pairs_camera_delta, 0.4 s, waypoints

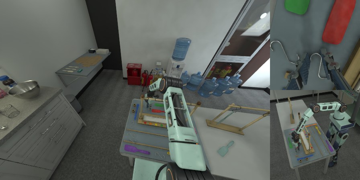R 149 195 999, 0 74 67, 44 60 -67, 27. Base. Camera 1599, 0 -74 -67

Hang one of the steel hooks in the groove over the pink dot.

position x=+10 y=-20 z=-17 rotation rx=-0.6 ry=+1.0 rz=+0.1 grip=-2
